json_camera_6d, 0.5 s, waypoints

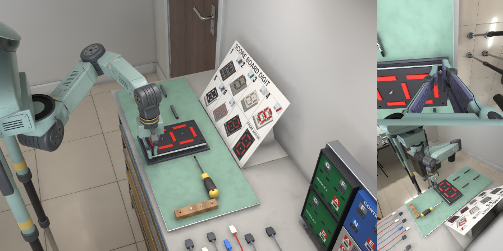R -129 89 1463, 0 74 67, -97 17 -19, 8. Base. Camera 1115, 0 -74 -67
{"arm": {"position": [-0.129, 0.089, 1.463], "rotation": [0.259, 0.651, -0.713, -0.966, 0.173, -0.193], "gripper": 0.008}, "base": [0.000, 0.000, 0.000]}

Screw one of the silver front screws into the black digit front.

{"arm": {"position": [-0.135, 0.087, 1.464], "rotation": [-0.817, 0.388, -0.426, -0.576, -0.548, 0.606], "gripper": 0.000}, "base": [0.000, 0.000, 0.000]}
